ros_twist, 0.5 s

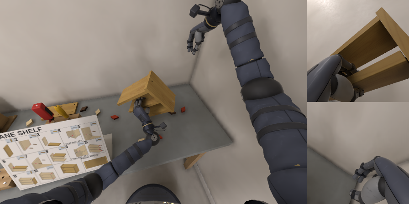R 705 -199 440, 0 0 -100, 97 24 0, 21, tips 15 29 124, 23 64 126, 6 65 125, -10 40 66, -22 39 60. L 579 51 207, 99 -13 -1, -10 -78 -62, 10, tips 9 -29 125, 21 -53 124, 4 -56 125, -13 -59 122, -28 -61 109. Base. Head 0 47. Camera 132 0 670, 68 0 -73, 0 -100 0

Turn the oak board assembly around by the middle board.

right_twist: {linear: {x: 0.000, y: 0.000, z: 0.000}, angular: {x: 0.00, y: 0.00, z: 0.00}}
right_gripper: {position: 0.021}
right_thumb: {thumb_x: 0.000, thumb_y: 0.000, thumb_z: 0.000}
right_index: {index_x: 0.000, index_y: 0.000, index_z: 0.000}
right_middle: {middle_x: 0.000, middle_y: 0.000, middle_z: 0.000}
right_ring: {ring_x: 0.000, ring_y: 0.000, ring_z: 0.000}
right_little: {little_x: 0.000, little_y: 0.000, little_z: 0.000}
left_twist: {linear: {x: 0.008, y: -0.008, z: -0.024}, angular: {x: -0.85, y: 0.11, z: -0.01}}
left_gripper: {position: 0.000}
left_thumb: {thumb_x: 0.004, thumb_y: 0.008, thumb_z: 0.006}
left_index: {index_x: 0.000, index_y: 0.001, index_z: -0.002}
left_middle: {middle_x: -0.001, middle_y: 0.000, middle_z: -0.002}
left_ring: {ring_x: 0.000, ring_y: 0.000, ring_z: 0.000}
left_little: {little_x: 0.000, little_y: 0.000, little_z: 0.000}
cmd_vel: {linear: {x: 0.000, y: 0.000}, angular: {z: 0.000}}
head: {pan: 0.00, tilt: 0.00}
